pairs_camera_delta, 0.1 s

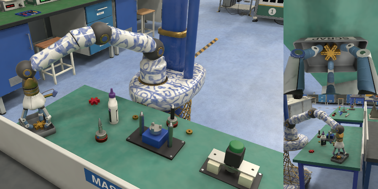R -443 123 1174, 2 87 50, 11 49 -86, 53, tips 0 -32 146, 31 18 147, -31 18 146. Base. Camera 715, -1 -86 -50

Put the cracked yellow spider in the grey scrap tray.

position x=+0 y=-17 z=-10 grip=-4 thumb thumb_x=+0 thumb_y=-1 thumb_z=+0 index index_x=-3 index_y=-2 index_z=+0 middle middle_x=+3 middle_y=-1 middle_z=+0 | base forward=+0 left=+0 turn_left=+0.0
